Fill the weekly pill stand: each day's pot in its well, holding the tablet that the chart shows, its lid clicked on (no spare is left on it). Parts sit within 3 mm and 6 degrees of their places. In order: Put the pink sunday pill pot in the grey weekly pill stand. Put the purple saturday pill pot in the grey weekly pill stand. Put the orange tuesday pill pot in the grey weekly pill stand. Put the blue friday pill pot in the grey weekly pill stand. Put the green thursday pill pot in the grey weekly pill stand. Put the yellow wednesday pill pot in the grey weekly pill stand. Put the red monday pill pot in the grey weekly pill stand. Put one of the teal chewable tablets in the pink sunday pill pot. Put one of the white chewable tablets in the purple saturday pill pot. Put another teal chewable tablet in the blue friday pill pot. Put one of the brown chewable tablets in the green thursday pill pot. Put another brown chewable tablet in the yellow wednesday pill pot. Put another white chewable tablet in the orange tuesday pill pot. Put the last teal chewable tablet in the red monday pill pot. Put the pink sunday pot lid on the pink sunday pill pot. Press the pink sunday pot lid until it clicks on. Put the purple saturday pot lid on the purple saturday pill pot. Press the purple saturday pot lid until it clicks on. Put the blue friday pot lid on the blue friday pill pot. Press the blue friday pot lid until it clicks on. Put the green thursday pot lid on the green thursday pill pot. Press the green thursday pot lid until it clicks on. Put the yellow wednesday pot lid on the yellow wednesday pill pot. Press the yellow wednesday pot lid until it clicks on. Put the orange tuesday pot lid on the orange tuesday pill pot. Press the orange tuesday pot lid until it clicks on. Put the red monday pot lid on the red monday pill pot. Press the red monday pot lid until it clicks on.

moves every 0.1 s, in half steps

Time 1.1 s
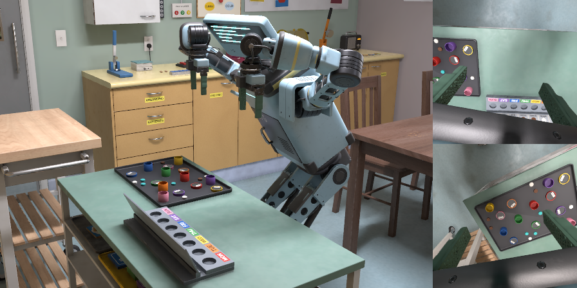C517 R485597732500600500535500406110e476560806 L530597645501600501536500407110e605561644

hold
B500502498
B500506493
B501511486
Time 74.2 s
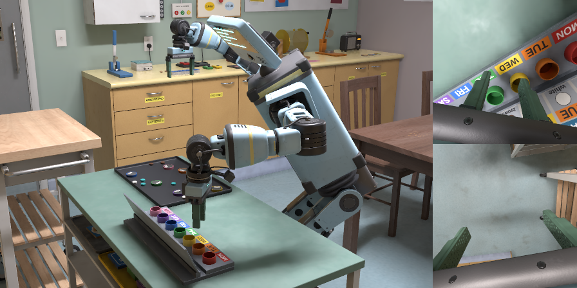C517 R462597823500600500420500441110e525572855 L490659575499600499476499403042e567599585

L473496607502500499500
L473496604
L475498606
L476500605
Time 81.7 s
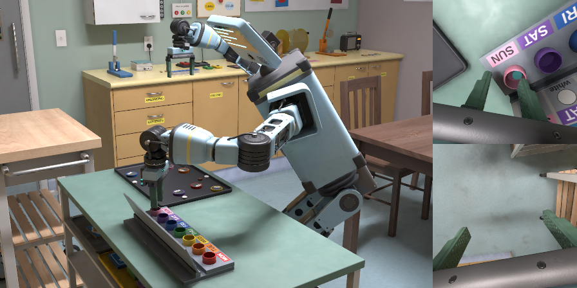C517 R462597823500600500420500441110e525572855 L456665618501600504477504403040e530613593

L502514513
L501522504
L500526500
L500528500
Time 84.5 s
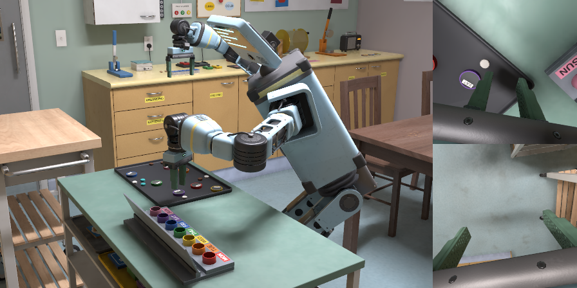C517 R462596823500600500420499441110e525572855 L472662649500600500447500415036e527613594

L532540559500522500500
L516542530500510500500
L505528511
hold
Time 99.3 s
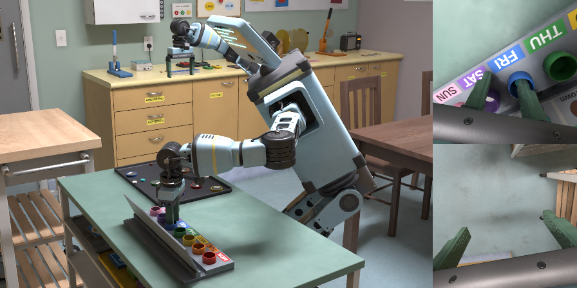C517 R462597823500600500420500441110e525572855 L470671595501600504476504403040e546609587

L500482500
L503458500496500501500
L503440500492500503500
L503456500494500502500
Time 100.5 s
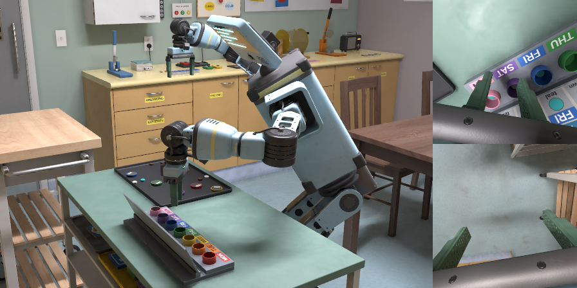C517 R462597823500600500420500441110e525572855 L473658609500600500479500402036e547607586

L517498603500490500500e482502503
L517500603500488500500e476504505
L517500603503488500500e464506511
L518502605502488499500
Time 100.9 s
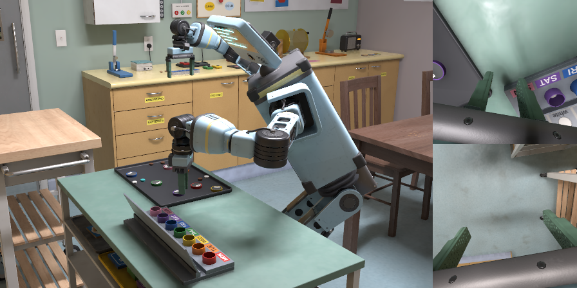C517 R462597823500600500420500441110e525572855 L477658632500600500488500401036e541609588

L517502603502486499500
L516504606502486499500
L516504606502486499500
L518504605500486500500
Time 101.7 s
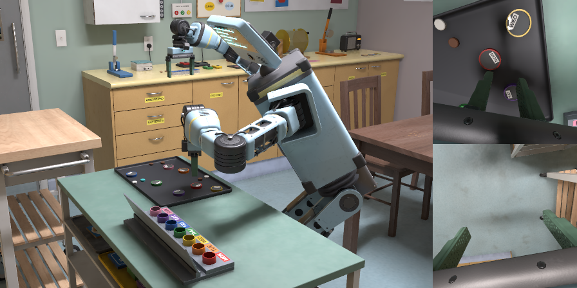C517 R461597823500600500420500441110e525572855 L484660676500600500507500400036e513618604

L517512603500488500500
L516520599502488499500
L515530587502490499500
L511536561
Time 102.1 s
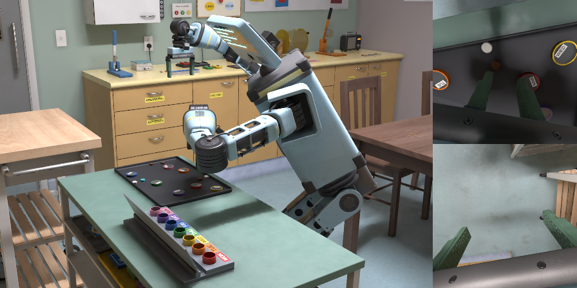C517 R461597823500600500420500441110e525572855 L488665696500600500515500401036e499623620

L504534534
L502522513
L501508502
hold
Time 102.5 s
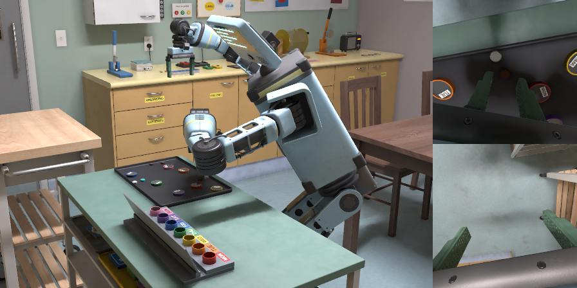C517 R462597823500600500420500441110e525572855 L488669699500600500515500401036e497627623

hold
L500514500
L500528500
L499532498
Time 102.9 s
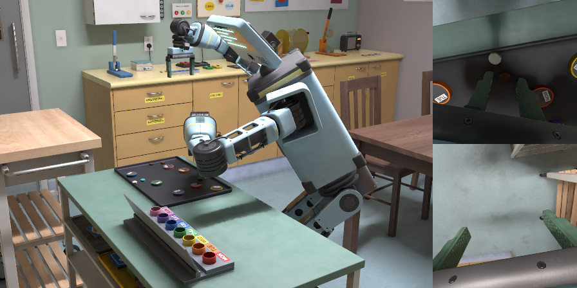C517 R462597823500600500420500441110e525572855 L488673699500600500515500401036e498628623

L499528498
L500516500
hold
hold
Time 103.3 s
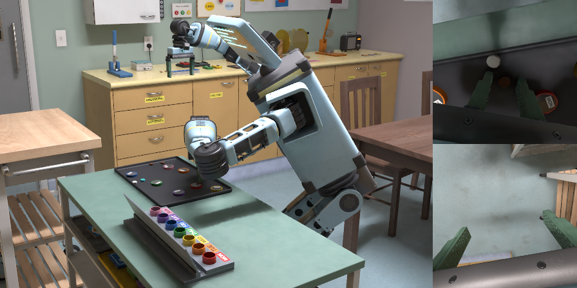C517 R462597823500600500420500441110e525572855 L488676699500600500515500401036e499630623

L500500500500500500477
hold
hold
hold
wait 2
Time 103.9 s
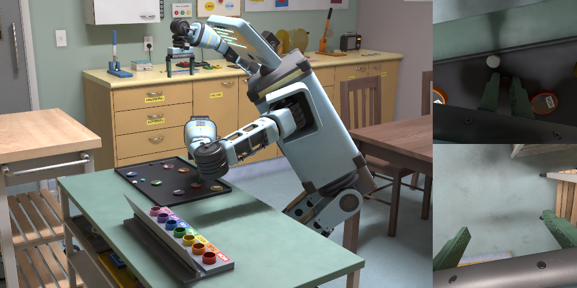C517 R462597823500600500420500441110e525572855 L488676699500600500515500401017e499630623

L500478500e494484499
L498456494e494472495
L496438471500502500500e506462474
L496436442500504500500
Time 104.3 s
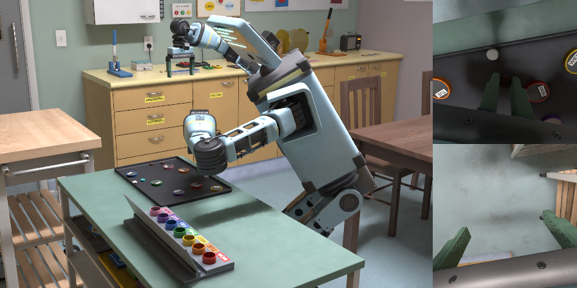C517 R461597824500600499420499441110e525572855 L487668696500600500514500401017e499625621

L492452413500506500500
L491474394500508500500
L489488388500510500500
L490494385497512500500
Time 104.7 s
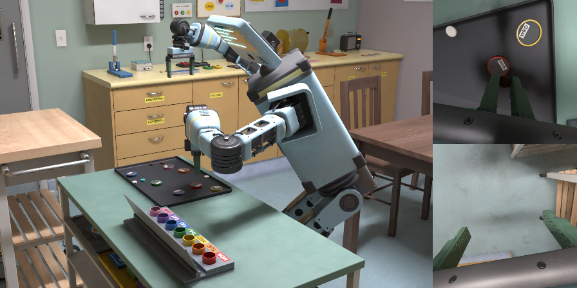C517 R462597823500600499420500441110e525572855 L486661675500600501509501400017e513618604

L489496388497512500500
L489496388500512500500
L489496388500512500500
L491498386498512501500
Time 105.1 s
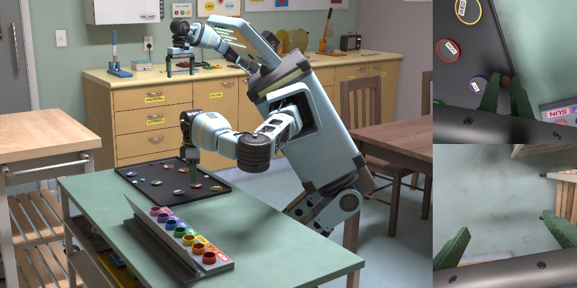C517 R462597823500600499420499441110e525572855 L483660651500600501500501400017e532613591

L488500386498512501500
L489502388500512500500
L489504388499512498500
L491504386497512500500
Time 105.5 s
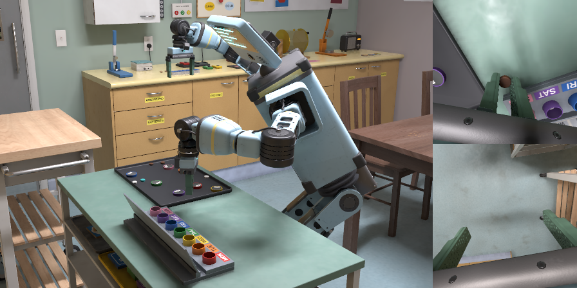C517 R462597823500600499420499441110e525572855 L481660627501600501491501400017e547607586

L489504388498512501500
L491504386498512501500
L490506385498512501500
L489506388498510501500
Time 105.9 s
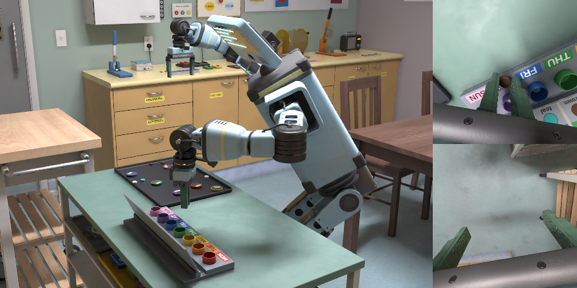C517 R462597823500600499420499441110e525572855 L479661602500600500482500402017e554604585

L489508390500508500500
L491510396499508498500
L494510419497506500500
L495510445
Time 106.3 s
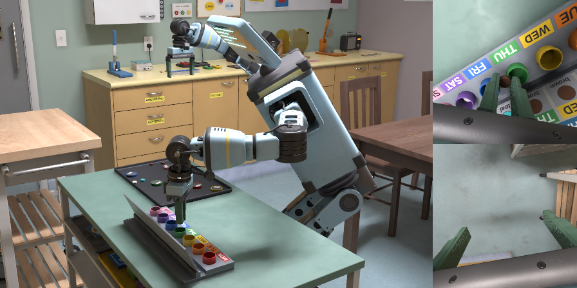C517 R461597823500600500420500441110e525572855 L477663581500600500477500403017e554604585

L496506473
hold
L500500500
hold
L500502500
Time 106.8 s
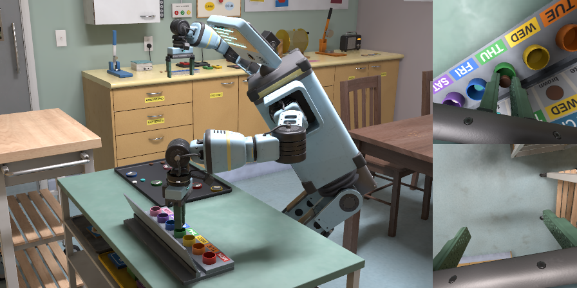C517 R462597823500600500420500441110e525572855 L477664577500600500477500403017e553605585

L500510500
L500518500
hold
hold
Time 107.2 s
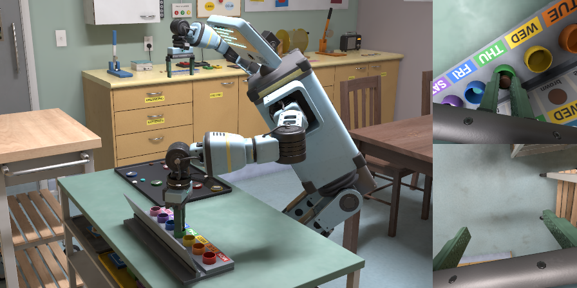C517 R461597823500600500420500441110e525572855 L477666577500600500477500403017e553605585

hold
L500500500500500500523
hold
hold
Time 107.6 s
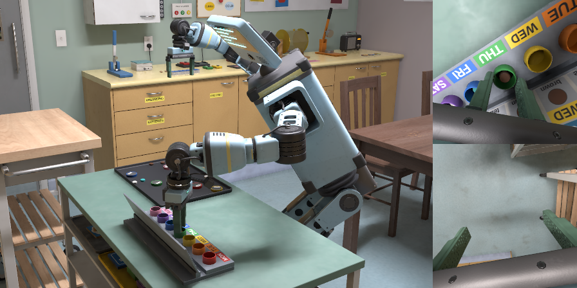C517 R462597823500600500420500441110e525572855 L477666577500600500477500403040e553605585

hold
hold
hold
hold
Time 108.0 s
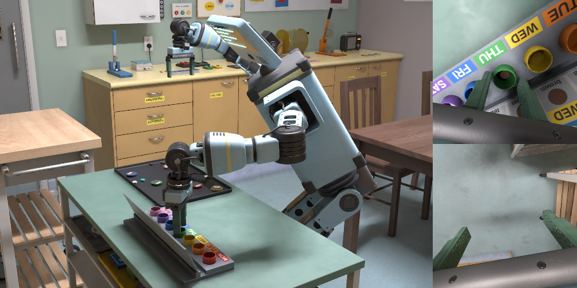C517 R462597823500600500420500441110e525572855 L477666577500600500477500403040e553605585

L498486511
L492472527500502500500
L484472558500504500500
L478480587500508500496
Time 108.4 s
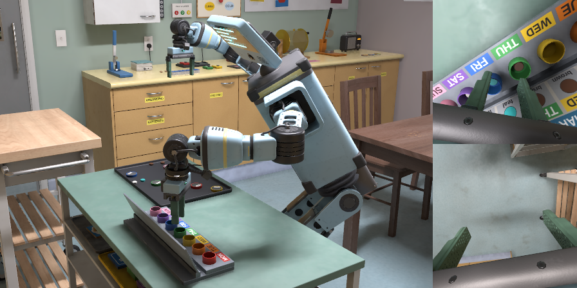C517 R462597823500600500420500441110e525572855 L474662586500600500475500403039e552605585

L475488603500512500500
L473492607502512499500
L473496607502514499500
L473498607500514500500
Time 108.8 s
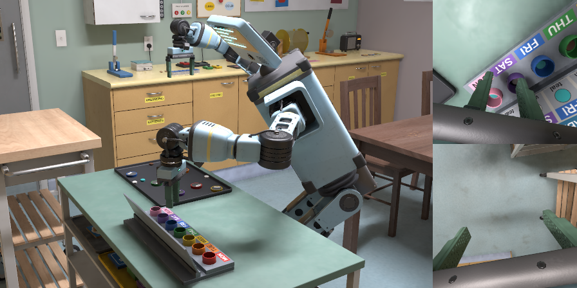C517 R462597823500600500420500441110e525572855 L469660609500600500465500406036e544609587

L474498609500514500500
L474496609501516502500e438520524
L472494610503516500500e435520529
L472496610502516499500e428522536
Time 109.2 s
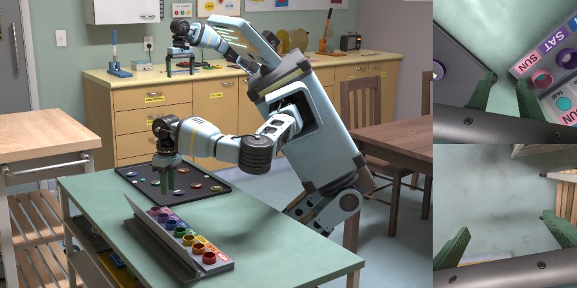C517 R462597823500600500420500441110e525572855 L463659632500600500455500411036e531614592

L474498609500516500500
L473498607500518500500
L473500607500518500500
L473502607500516500500
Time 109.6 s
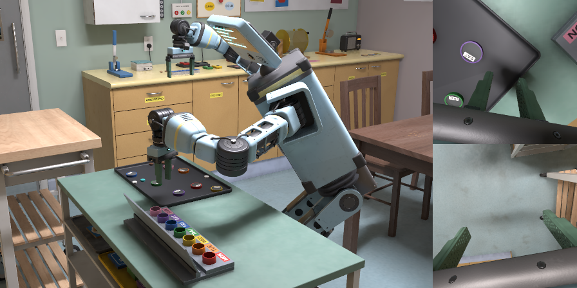C517 R462597823500600500420500441110e525572855 L457659655500600500444500417036e515619603

L475502606500516500500
L474502609500518500500e434508569
L474502609500518500500e438492568
L473502607501516502500e440484574
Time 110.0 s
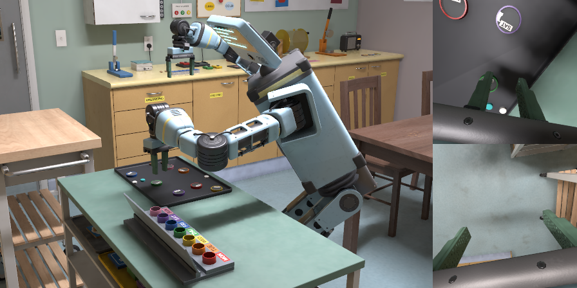C517 R461597823500600500420500441110e525572855 L452659679500600499434500425036e500621618

L475504606501516502500e446490580
L474504609500516500500e449496587
L473504607500516500500e456498590
L475504606500516500500
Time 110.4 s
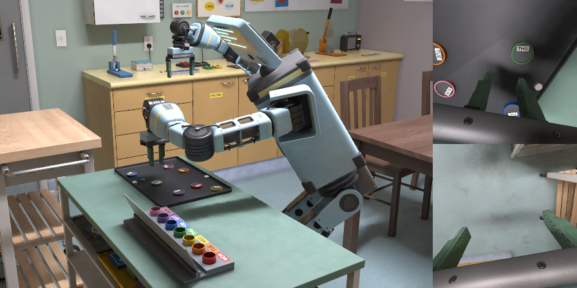C517 R461597823500600500420500441110e525572855 L446660702500600499425500434036e489619636

L475504606501516502500
L473504607501514502500
L473506607501514502500
L475508606500514500500
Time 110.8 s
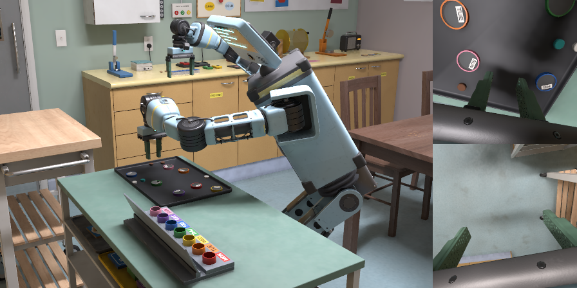C517 R461597823500600500420500441110e525572855 L440661725500600500418500442036e483618659

L475516603500512500500
L476526595501510502500
L483536566501508502500
L490536534
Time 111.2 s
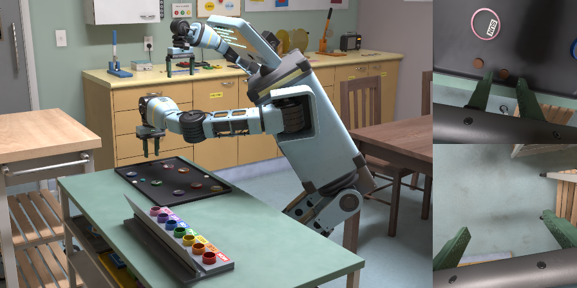C517 R462597824500600500420500441110e525572855 L436667742501600500414500448036e483618681

L495524511
L500508503
Le498494497
hold
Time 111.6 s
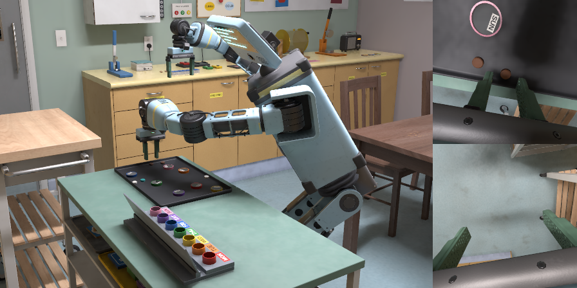C517 R462597823500600500420500441110e525572855 L436669743500600500414500448036e483618683

L499500498
L500504500
L500514500
L497526500
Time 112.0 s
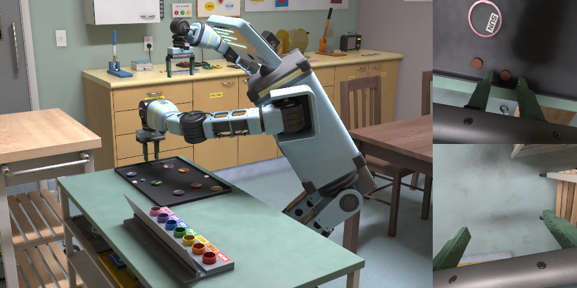C517 R462597823500600500420500441110e525572855 L436671743500600500415500448036e483619683

L497532500
L498528501
L500516500
L500506500
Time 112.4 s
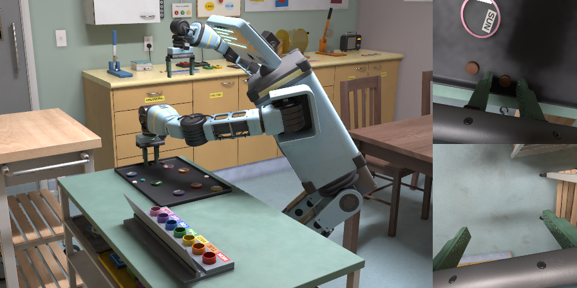C517 R462597823500600500420500441110e525572855 L436676743500600500415500448036e484621683

hold
L500500500500500500478
hold
hold
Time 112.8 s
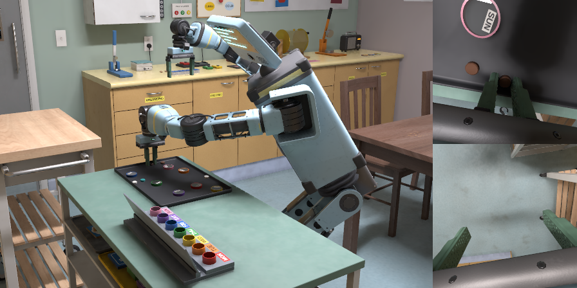C517 R462597823500600500420500441110e525572855 L436676743500600500415500448017e484621683

hold
hold
hold
L502478499500500500496
L503456493
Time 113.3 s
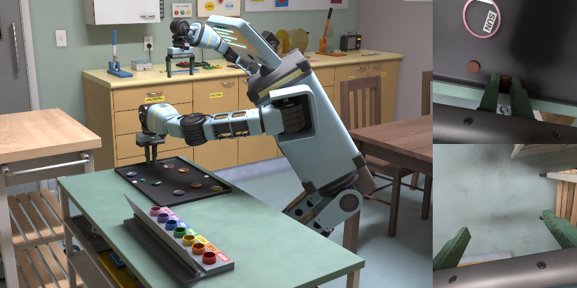C517 R461597823500600500420500441110e525572855 L436673743500600500414500448017e484621683

L508440470500496500500
L516436442500492500500
L520454415500490500500e493490400
L526478398500490500500e501500387
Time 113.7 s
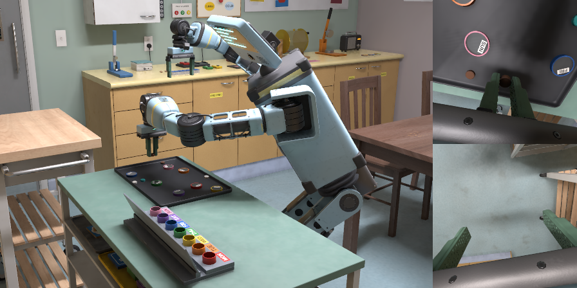C517 R462597823500600499420499441110e525572855 L439662729499600500418499443017e482617669

L530492390500488497500e510510383
L532496389500486497500e518512390
L532498389499486498500e527512393
L529498389499486498500e534504395
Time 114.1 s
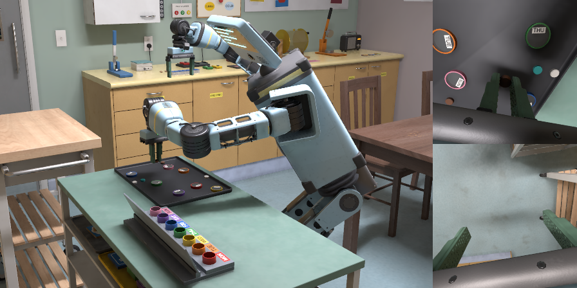C517 R462597823500600499420499441110e525572855 L446661706499600500423500436017e486620644

L529498389499486498500e541502398
L530496390499486498500
L529496389500484500500
L529498392502484499500
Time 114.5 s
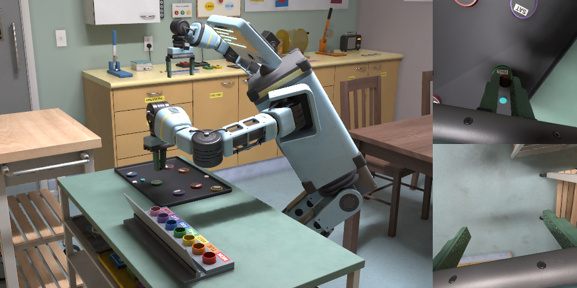C517 R462597823500600499420499441110e525572855 L452660682499600500431500427017e496620623

L529498389500484497500
L529498389499484498500
L529500389500484500500
L530502390500484500500
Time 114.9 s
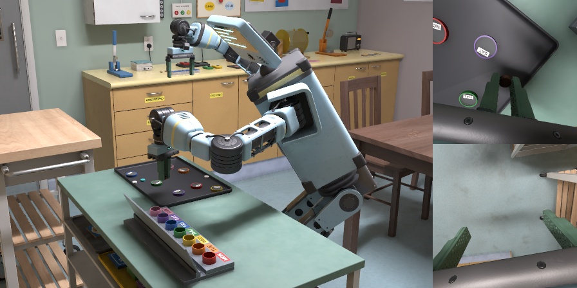C517 R462597823500600499420499441110e525572855 L459660658500600501440500420017e510619606

L529500392500484500500e575480440
L529502389499484498500e578476445
L531504388499484498500e582476450
L529504389500484500500e578474457
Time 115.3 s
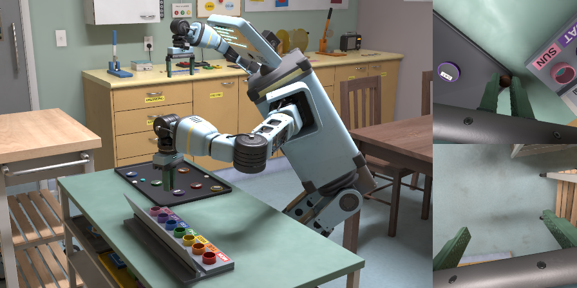C517 R462597823500600499420499441110e525572855 L465660634500600500450500413017e527614594

L529504389500484500500
L530504390500484500500
L529504389498486501500
L529504389498486501500
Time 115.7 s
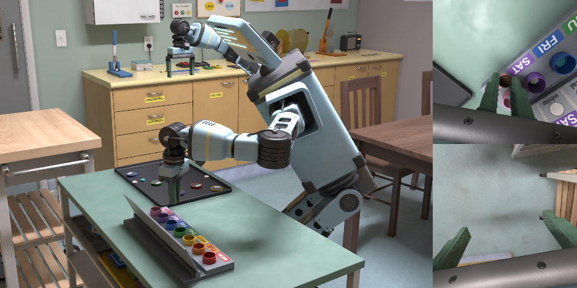C517 R462597823500600499420499441110e525572855 L471661611500600500460500408017e543609587

L529502389499486498500
L529502392499486498500
L529504392500486500500
L530506390500488500500
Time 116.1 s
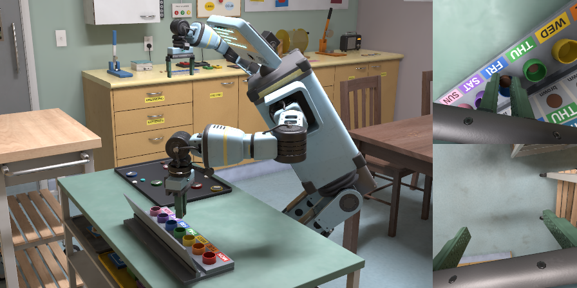C517 R462597823500600499420499441110e525572855 L478662587500600501470501405017e554604585

L530506393498490501500
L528506397498490501500
L521508419
L517508444499496498500
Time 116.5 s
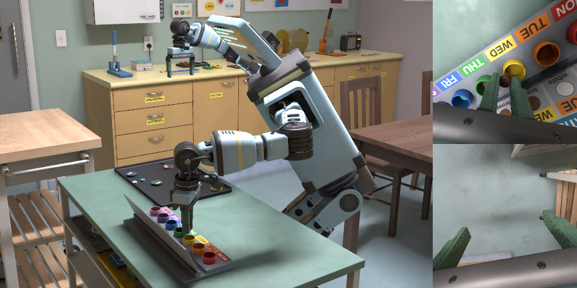C517 R462597823500600499420499441110e525572855 L483664568500600501476501403017e558602585

L509506471
hold
hold
hold
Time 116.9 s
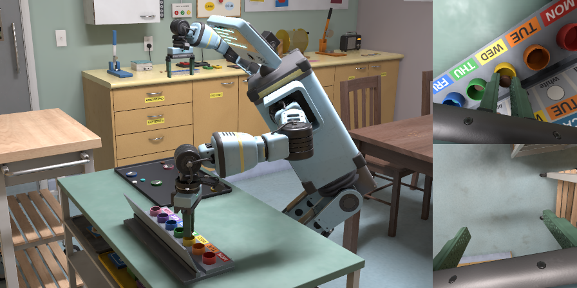C517 R462597823500600500420500441110e525572855 L484664565500600500476500403017e558602585

L498508501
L500516500
L500514500
hold
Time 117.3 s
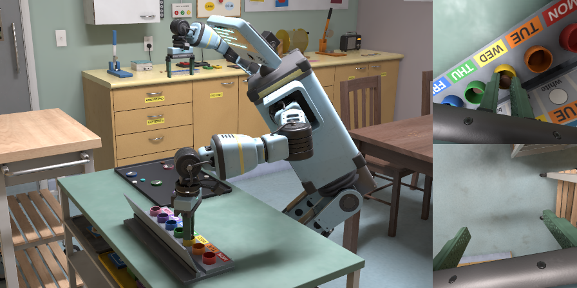C517 R462597823500600500420500441110e525572855 L484666565500600500476500403017e558603585

hold
hold
L500500500500500500523
hold
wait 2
